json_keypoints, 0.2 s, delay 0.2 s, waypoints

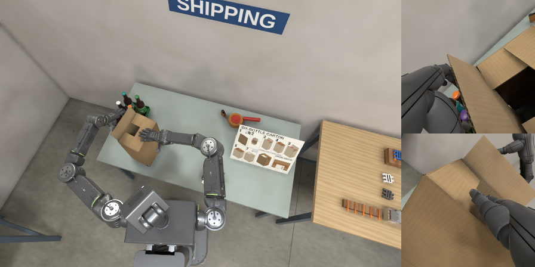R 517 160 1049, 5 9 -99, 41 91 10, 25, tips 47 87 63, 22 120 82, 3 130 84, -15 121 82, -33 103 71. L 611 353 1106, -3 -10 -99, -93 38 -1, 81, tips 13 31 89, 16 -111 89, 4 -110 91, -11 -111 88, -26 -105 69. Base. Camera -2 -153 2370, 40 1 -91, 4 -100 0
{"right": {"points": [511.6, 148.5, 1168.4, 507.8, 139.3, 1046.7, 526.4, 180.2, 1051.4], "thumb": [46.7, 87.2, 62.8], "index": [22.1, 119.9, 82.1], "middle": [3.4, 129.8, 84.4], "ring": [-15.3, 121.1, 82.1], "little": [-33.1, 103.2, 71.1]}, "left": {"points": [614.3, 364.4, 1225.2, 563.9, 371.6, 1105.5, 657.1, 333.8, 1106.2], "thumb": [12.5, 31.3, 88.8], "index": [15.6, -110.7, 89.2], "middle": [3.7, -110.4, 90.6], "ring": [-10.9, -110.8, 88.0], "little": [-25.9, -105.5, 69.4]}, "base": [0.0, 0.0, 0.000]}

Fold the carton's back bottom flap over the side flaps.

{"right": {"points": [513.5, 152.4, 1159.7, 510.0, 144.7, 1039.0, 522.8, 172.7, 1040.8], "index": [21.7, 117.9, 84.2], "middle": [3.4, 112.8, 99.4], "ring": [-14.3, 118.1, 85.1]}, "left": {"points": [601.2, 327.4, 1228.6, 550.5, 336.2, 1109.1, 643.5, 297.8, 1109.2], "thumb": [13.4, 31.5, 88.5], "index": [18.0, -109.7, 89.3], "middle": [3.6, -110.4, 90.5], "ring": [-10.9, -110.7, 88.0], "little": [-26.1, -106.3, 69.4]}, "base": [0.2, -0.6, 0.000]}
